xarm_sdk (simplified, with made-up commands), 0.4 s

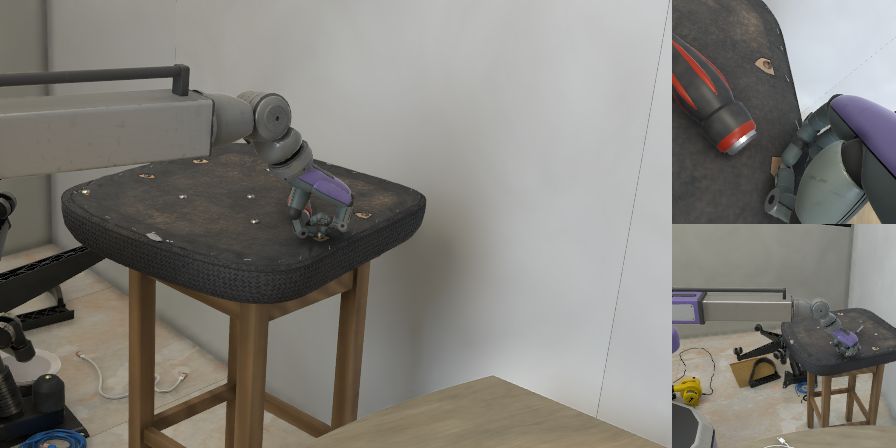R 554 729 196, -2 2 -100, 75 66 0, 0, tips 17 38 102, 19 57 103, 6 34 80, -8 30 72, -18 31 65. Camera 964 -713 783, -24 91 -35, 96 28 7
arm.set_servo_cartesian([554.2, 728.9, 196.5, -179.8, -1.4, 131.2])
arm.set_gripper_position(0)
arm.move_thumb(17.2, 38.1, 102.3)
arm.move_index(19.2, 57.1, 102.8)
arm.move_middle(6.4, 33.9, 80.2)
arm.move_ring(-8.1, 30.1, 72.3)
arm.move_little(-17.6, 31.1, 64.9)

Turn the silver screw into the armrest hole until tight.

arm.set_servo_cartesian([553.0, 727.9, 193.4, -180.2, -10.8, 81.4])
arm.move_thumb(18.2, 38.3, 102.0)
arm.move_index(19.6, 54.6, 102.2)
arm.move_middle(6.3, 34.2, 80.1)
arm.move_ring(-8.3, 29.9, 71.8)
arm.move_little(-17.1, 31.2, 65.6)
